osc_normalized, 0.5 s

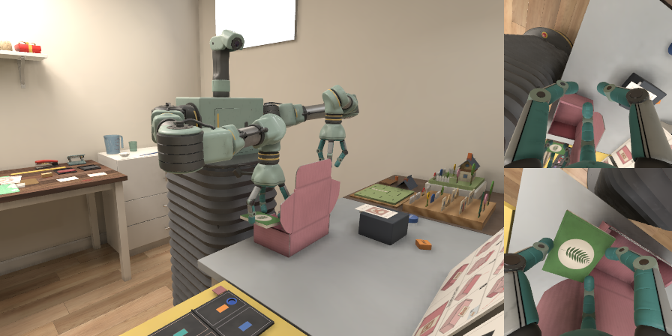R 354 -70 915, 0 0 -100, -10 100 0, 76, tips 0 -64 146, 31 20 147, -31 20 146. L 302 298 1003, 0 0 -100, 50 87 0, 34, tips 0 25 147, 22 -13 147, -21 -13 146. Base. Camera 945 -629 1236, -74 63 -22, 64 76 1

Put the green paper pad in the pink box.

[-0.030, 0.499, -0.023, 0.000, 0.000, 0.000, 0.14, 0.000, 0.000, 0.000, 0.000, 0.000, 0.000, 0.000, 0.000, 0.000, 0.000, 0.000, 0.000, 0.000, 0.000, 0.000, 0.53, 0.000, 0.000, 0.000, 0.000, 0.000, 0.000, 0.000, 0.000, 0.000, 0.000, 0.000, 0.000]
